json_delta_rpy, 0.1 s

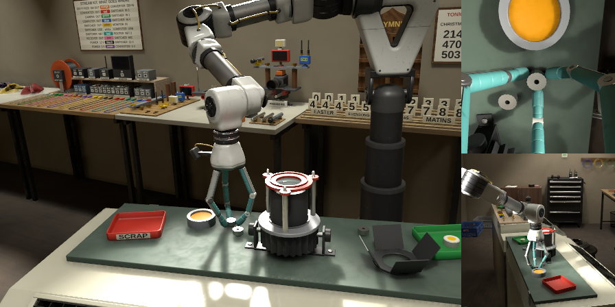R 439 -464 871, 0 0 -100, -74 67 0, 25, tips 0 -20 199, 16 9 199, -16 9 200. Base. Camera 1385 -335 1364, -94 -12 -32, -11 99 -5

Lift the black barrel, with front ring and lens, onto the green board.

{"arm": {"position": {"x": 0.0, "y": -0.1, "z": 7.8}, "grip": 0.27, "thumb": {"thumb_x": 0.0, "thumb_y": -6.4, "thumb_z": 0.0}, "index": {"index_x": 5.8, "index_y": 2.3, "index_z": 0.1}, "middle": {"middle_x": -4.5, "middle_y": 2.3, "middle_z": 0.0}}}
